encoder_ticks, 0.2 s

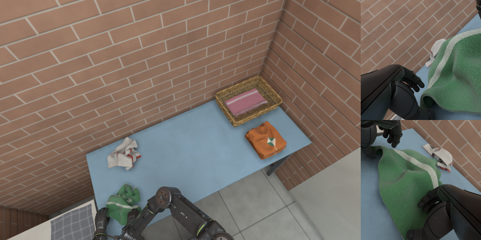R joints 75 -3 -120 82 44 -81 129, 471 56 20, 0 0 -100, 91 -41 0, 44, tips 12 11 104, 17 67 106, 3 67 105, -11 68 102, -23 69 91. L joints 32 42 -62 84 -18 -11 72, 591 164 31, 46 -23 -86, -77 38 -51, 42, tips 12 -12 105, 17 -66 106, 3 -67 105, -11 -67 103, -24 -69 92. Torso joints 779. Base. Camera 135 -144 1328, 45 -28 -85, -62 -78 -7
2897,2010,684,2982,2545,1130,3514,44,12,11,104,17,67,106,3,67,105,-11,68,102,-23,69,91,2412,2529,1347,3002,1849,1928,2871,42,12,-12,105,17,-66,106,3,-67,105,-11,-67,103,-24,-69,92,779,0,0,2048

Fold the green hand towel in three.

2895,2012,686,2977,2550,1137,3506,45,13,11,104,18,68,106,3,68,105,-11,68,102,-23,69,91,2650,2554,1052,3007,2114,1825,2830,42,12,-13,105,17,-66,106,3,-66,105,-11,-67,103,-23,-68,92,779,0,0,2048
